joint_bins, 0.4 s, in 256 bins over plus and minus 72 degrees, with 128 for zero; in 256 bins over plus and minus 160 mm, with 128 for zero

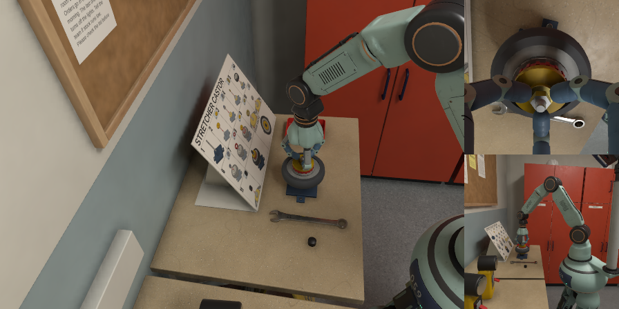R joints 52 24 110 6 43 160, 280 -369 110, 0 -1 -100, -80 60 0, 22, tips 0 -20 133, 16 8 132, -17 10 132. Torso joints 308. Base. Camera 499 322 886, -2 -70 -71, -98 14 -11

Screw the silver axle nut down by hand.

128 128 128 129 128 47 42 128 128 128 128 128 128 128 129 128 128 128 128 128
